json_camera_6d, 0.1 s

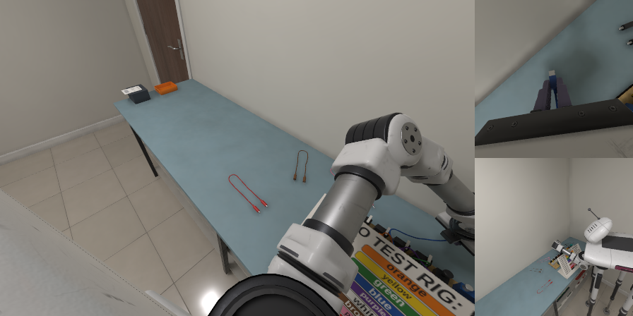R 680 251 579, 54 50 68, 21 70 -68, 13. Base. Camera 643, 0 -71 -71
{"arm": {"position": [0.680, 0.251, 0.579], "rotation": [0.817, -0.510, -0.270, 0.210, 0.698, -0.684], "gripper": 0.013}, "base": [0.000, 0.000, 0.000]}

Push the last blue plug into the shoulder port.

{"arm": {"position": [0.667, 0.210, 0.546], "rotation": [0.913, -0.408, -0.026, 0.283, 0.677, -0.679], "gripper": 0.000}, "base": [0.000, 0.000, 0.000]}
